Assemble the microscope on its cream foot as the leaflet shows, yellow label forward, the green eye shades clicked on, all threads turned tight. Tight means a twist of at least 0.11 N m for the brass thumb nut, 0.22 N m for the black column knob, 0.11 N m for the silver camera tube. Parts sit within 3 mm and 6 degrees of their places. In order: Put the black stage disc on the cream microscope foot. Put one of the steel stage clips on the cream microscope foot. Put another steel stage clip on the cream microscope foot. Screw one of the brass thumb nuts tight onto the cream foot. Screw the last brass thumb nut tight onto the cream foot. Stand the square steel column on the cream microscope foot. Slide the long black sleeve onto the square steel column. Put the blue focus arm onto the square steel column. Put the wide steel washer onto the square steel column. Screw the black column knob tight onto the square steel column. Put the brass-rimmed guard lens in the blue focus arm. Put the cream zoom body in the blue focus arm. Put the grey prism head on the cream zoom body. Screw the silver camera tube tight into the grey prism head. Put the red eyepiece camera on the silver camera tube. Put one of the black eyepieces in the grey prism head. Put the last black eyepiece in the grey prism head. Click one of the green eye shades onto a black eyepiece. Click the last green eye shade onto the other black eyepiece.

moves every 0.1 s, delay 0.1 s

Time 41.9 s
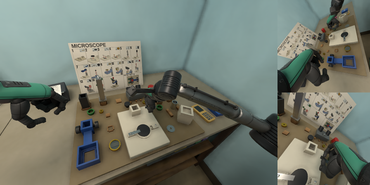C538 R516588334499600501484499599001t518535606i519557608m506545562r490543555l478542551e602563284 L442566298500600500442500418010t517471607i518435608m506457574r490460566l478461559e375538215 E486526

R506519470499484501500
R504516484499492501500
R502509494
R500503498499499500500
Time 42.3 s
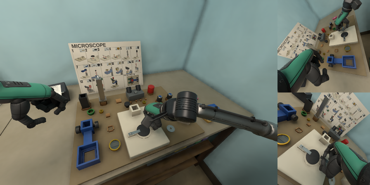C538 R518596318499600501455499590001t518534606i519557608m506545562r490543555l478542551e612560275 L442566298500600500442500418010t517471607i518435608m506457574r490460566l478461559e375538215 E486526

R500500499
hold
hold
hold
hold
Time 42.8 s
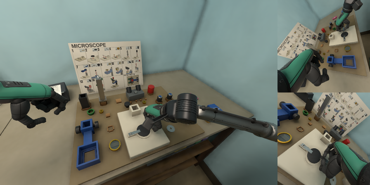C538 R518598317499600500454500589001t518534606i519557608m506545562r490543555l478542551e613560274 L442566298500600500442500418010t517471607i518435608m506457574r490460566l478461559e375538215 E486526

R500501499500501500500
R500502499501504499500
R500503499501504499500
R499504499
R500506499
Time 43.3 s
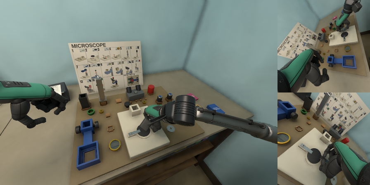C538 R518599317500600501458499591001t518534606i519557608m506545562r490543555l478542551e612561275 L442566298500600500442500418010t517471607i518435608m506457574r490460566l478461559e375538215 E486526

R500506499
R501505499
R500505499
R500505499
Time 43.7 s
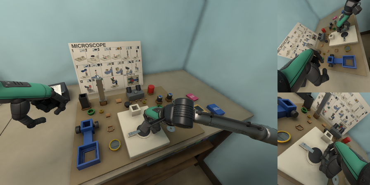C538 R518601317500600500458500591001t518534606i519557608m506545562r490543555l478542551e612562274 L442566298500600500442500418010t517471607i518435608m506457574r490460566l478461559e375538215 E486526

R500505499
hold
R501501499
R500500499
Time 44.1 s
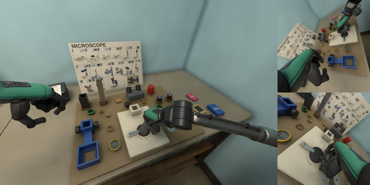C538 R518603317500600501458499591001t518534606i519557608m506545562r490543555l478542551e612562274 L442566298500600500442500418010t517471607i518435608m506457574r490460566l478461559e375538215 E486526

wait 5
Li500500501m500500501
Lt501505507i499493509m499499509
Lt501518516i500479517m498492528
Lt500531516i502467514m499465545
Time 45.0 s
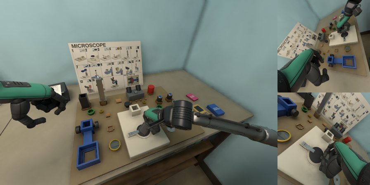C538 R518603317500600501458499591001t518534606i519557608m506545562r490543555l478542551e612562274 L442566298500600500442500418013t517472609i517433611m506457577r490460566l478461559e375538215 E486526

Lt500532509i504469505m500444539
Lt498522501i506484499m501449519
Lt497511498i505494499m502474502
Lm501489499
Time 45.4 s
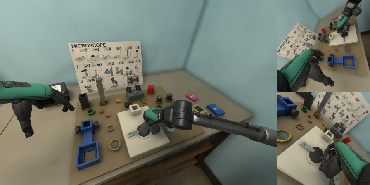C538 R518603317500600501458499591001t518534606i519557608m506545562r490543555l478542551e612562274 L442566298500600500442500418094t517509624i521396625m505404626r490460566l478461559e375538215 E486526

hold
Rt501504498i500496498 L500498499t500495501i500508501m500506500
R501499499t500501500i500499500 L501495500t500489501i500512501m500512500
Rt500499500i500501500 L502493504t500484501i500512500m500512500
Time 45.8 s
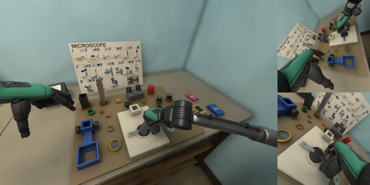C538 R518603317500600501458499591001t518534607i519557608m506545562r490543555l478542551e612562274 L442566298500600500442500418096t515511623i524397625m506396625r490460566l478461559e375538215 E486526

Rt500498500i500502500 L505493510t500487500i500512500m500512500
R500496500t500497500i500503500 L507496517500499500500t500488500i500512500m500512500
R501490503500498500500t500495501i499506500m500499504r500499502l500499501 L509503524500498500500t500487500i500513500m500512500
R504481509500495500500t500497500m500498507r500498506l501498505 L511510529t500487500i500512500m500512500
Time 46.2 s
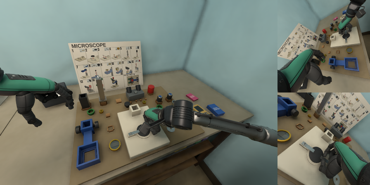C538 R518602317500600500458500591003t518533606i519559608m506545562r490543555l478542551e612562274 L443563301500600500443500418068t515495624i524412625m506411625r490460566l478461559e376537221 E486526

R510472520500490500500i499504500m500498507r500499504l500499504 L512515531500498500500t500489500i500511500m500512500
R517466530500485500500m500500506r500497504l501498504 L513518532501498500500t500493500i500505500m500505500
R525463537500482500500m500501505r500498504l501498503 L513521532501498500500t500498500i500503500m500504500
R532462539500480500500l501499503 L512523531501498500500t500501500m500501500
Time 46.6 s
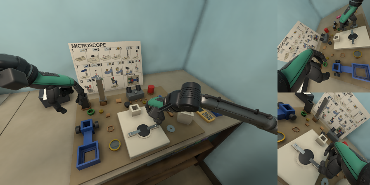C538 R522592325501600501445500584009t518530607i518565608m506543571r490541561l478540555e614556274 L449569316500600500445499416037t515479624i524428625m506427625r490460566l478461559e380540234 E486526

R538463537500479501500r500500502 L511524530501498501500t500492498i500506499m500506499r500500499l501500499e513506526
R543465533500479501500r500500502l500500501 L511526529501498501500t500499500i500501500m501500500r500500501l501500500e514506525
R547467528500479500500l500500501 L511526528501498500500t500492499i499504499m500504499r500500499l500500499
R551469523500479500500r500501501 L510526525501498500500t500502501i500498501m500498501r500500501l500500501
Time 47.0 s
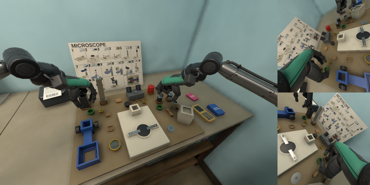C538 R535578339500600501426500567010t518530606i518565608m506544574r490539564l479539558e618549271 L453577327499600500447499415029t515475624i524432625m506431625r490460565l479461559e386542245 E486526

R555473518500478500500r500501501 L508525520
R556478512499479500500 L506522516501499500500
R553486505499481500500 L505519512501499500500t500502500i500499500
R544495500500485500500 L504517509501499500500
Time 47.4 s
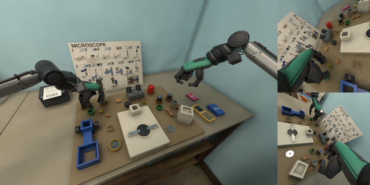C538 R560564349500600501408500538010t518530606i518565608m506544574r490540566l479539559e617547272 L457589339499600500449499414032t515476624i524430626m506429626r490460566l479461560e391547252 E486526

R529505497500490499500 L503516506501499500500
R515509497499495499500 L501513504501499500500
R506506498 L501511502
L500507501
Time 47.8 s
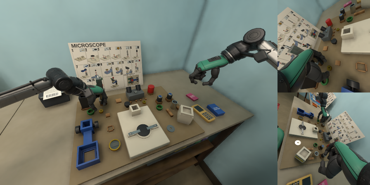C538 R573565349499600501403499523010t518530606i518565608m506544574r490540566l479539559e618547271 L459595342499600500450500414033t515477624i524429626m506429626r490460567l479461560e393550254 E486526

hold
L500500499
hold
hold
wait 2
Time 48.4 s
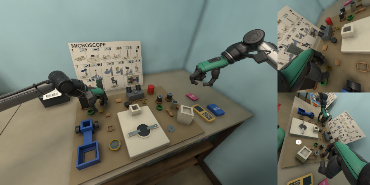C538 R574565349500600500403500523010t518530606i518565608m506544574r490540566l479539559e618547271 L459597343499600501450500413033t515477624i524429626m506429626r490460567l479461560e394551254 E486526

hold
L500506498
L500512498t500497500i500504500m500504500
L500516498t500495500i500506500m500506500
L500514499500500501500t500495500i500506500m500506500e502502501
L501508499t500496500i500506500m500506500
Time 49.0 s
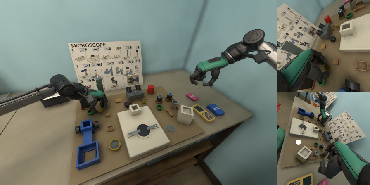C538 R574565349500600500403500523010t518530606i518565608m506544574r490540566l479539559e618547271 L459602342499600501450500413027t515475624i524433626m506433626r490460567l479461560e394552254 E486526

Lt500496500i500506500m500506500
Lt500496500i500507499m500506499
Lt500499500
R500500499 Lt500495499i500502499m500502499r500500499l500500499
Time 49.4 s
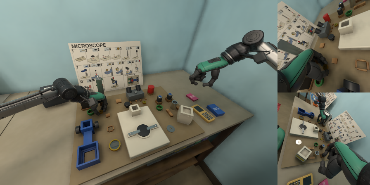C538 R574566349500600500403500523010t518530606i518565608m506544574r490540566l479539559e618547272 L459604343498600501450500413017t515471624i524439626m506439626r490460567l479461560e394553254 E486526

Lt501490497i499503499m500503498r500500497l500500497
Lt501485495i499505498m500505497l501500497
L500499499t501487496r500500497l501499497
L500493499t501490497i499506498m499507498r500500497
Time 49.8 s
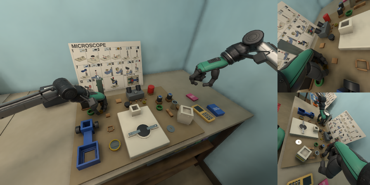C538 R574566349500600500403500523010t518530606i518565608m506544574r490540566l479539559e618547272 L459604343498600501450500413015t515470624i524440625m506440625r490460564l478461558e394552254 E486526

L501486498500498500500t501492498i499505499m499506498r500500497l501500498
L506480494500493500500r500500497l500500498
L512478489500487500500r500500497l500500498
L520477483500480500500t501491498l500500498
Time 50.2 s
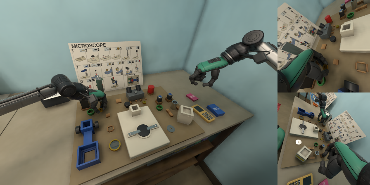C538 R574566349500600500403500523010t518530606i518565608m506544574r490540566l479539559e618547271 L460599342498600500454500411015t515469624i524441626m506440625r490460561l479460555e394551254 E486526

L528477477500474500500t501489497i499506498m500506498r500499497l500499498
L534481473500471501500t501488497l500499498
L536484470500470501500t501487497m500507498e523492524
L538488468499469501500m500507497r500499499l500499499
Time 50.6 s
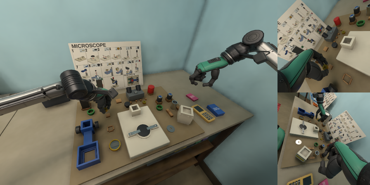C538 R574566349500600500403500523010t518530606i518565608m506544574r490540566l479539559e618547272 L470590333499600501487501401014t515470624i524441626m506440626r490459557l478459552e397548258 E486526

L540491467499469501500
L542496466499469501500r499498499e548499532
L541500467500469501500e552491530
L536506470500472501500e549485524
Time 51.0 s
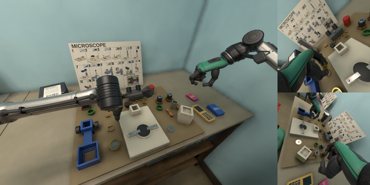C538 R574566349500600500403500523010t518530606i518565608m506544574r490540566l479539559e618547272 L486587319499600501532501405014t515469624i524441626m507440626r490458556l478458551e412546270 E486526

L528511476499477501500e541485517
L518514484499484501500e528488510
L509513491499491500500e516491505
L503508496499496500500e507494502
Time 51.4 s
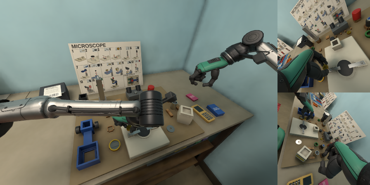C538 R574566349500600500403500523010t518530606i518565608m506544574r490540566l479539559e617547272 L497591310498600501562502421014t515469624i524441626m507440626r490457556l478458551e429541278 E486526

Lt502488496m499506497
Lt502491498i499504499m499505498
hold
Lm500505498
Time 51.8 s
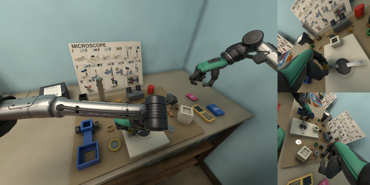C538 R574566349500600500403500523010t518530606i518565608m506544574r490540566l479539559e618547272 L498593309498600500564501424014t516469624i524441626m506440626r490457556l478458551e431539278 E486526

Lt500491497
hold
hold
L500501499501500499500
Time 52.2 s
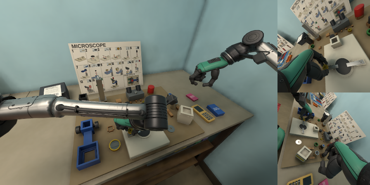C538 R574566349500600500403500523010t518530606i518565608m506544574r490540566l479539559e618547272 L498593309498600500564501423015t516470624i524441626m506440626r490457556l478458551e431539278 E486526

L500503500502500498500e498497500
L500505500e498493500
L499504500e499492500
L500504499501500500500e501495500
